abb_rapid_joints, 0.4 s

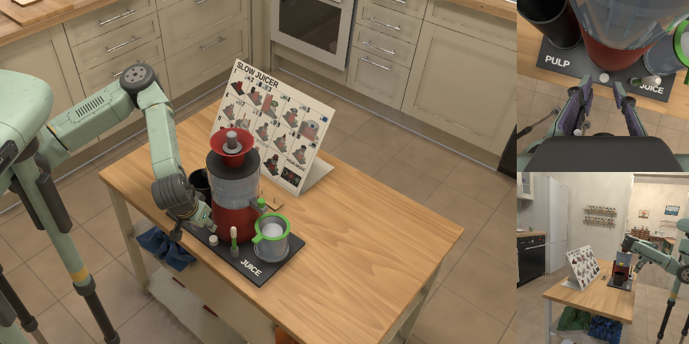R joints 38 106 92 119 93 100 41, 263 -448 122, 40 -12 -91, -29 -96 0, 34. Torso joints 617. Base. Camera -506 -743 1100, 71 14 -70, 18 -98 -1
MoveAbsJ [38.3,106.0,91.6,119.2,92.9,100.0,40.6], vmax, fine, tool0;
g_MoveTo 34.5;
Set_torso [617.2];
Set_base [0.0,0.0,0.0];

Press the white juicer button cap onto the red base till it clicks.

MoveAbsJ [39.1,109.6,86.2,118.9,87.0,103.3,40.2], vmax, fine, tool0;
g_MoveTo 79.2;
Set_base [0.1,0.0,0.0];
